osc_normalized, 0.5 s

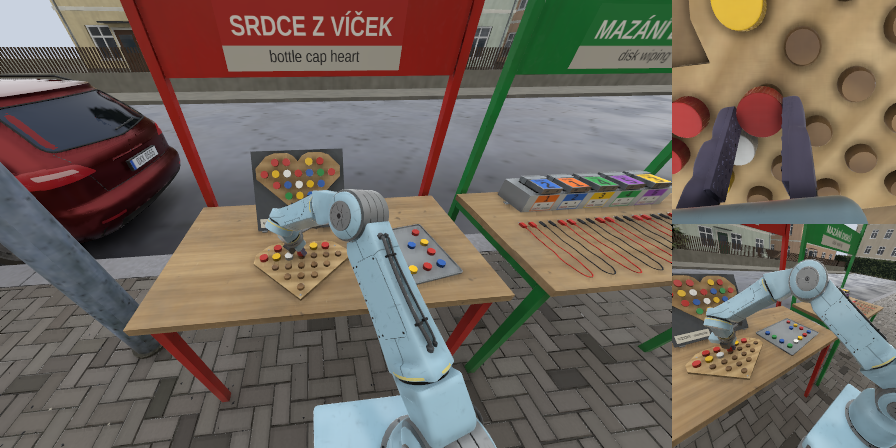R 638 241 51, 24 -25 -94, -71 -70 1, 30. Base. Camera 26 176 659, 78 -8 -62, -10 -100 0

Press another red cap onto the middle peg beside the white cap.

[0.002, -0.001, -0.162, 0.000, 0.000, 0.013, 0.96, 0.000, 0.000, 0.000]
